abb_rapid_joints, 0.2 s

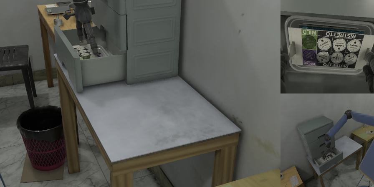R joints 94 0 -115 96 -65 -7 98, 678 190 119, 13 1 -99, 4 100 2, 152, tips 0 -94 176, 15 92 177, -15 92 177. Torso joints 786. Base. Camera 224 -1342 695, 37 81 -46, 91 -42 0
MoveAbsJ [93.9,-0.2,-115.2,96.1,-64.8,-6.7,98.3], vmax, fine, tool0;
g_MoveTo 152.3;
Set_thumb [0.0,-93.7,175.6];
Set_index [15.2,92.5,177.4];
Set_middle [-15.2,92.3,177.2];
Set_torso [786.2];
Set_base [0.0,0.0,0.0];

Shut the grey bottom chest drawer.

MoveAbsJ [94.8,0.0,-114.3,97.0,-65.7,-6.1,98.9], vmax, fine, tool0;
g_MoveTo 137.4;
Set_thumb [0.0,-79.6,176.6];
Set_index [15.2,78.5,178.4];
Set_middle [-15.2,78.3,178.2];
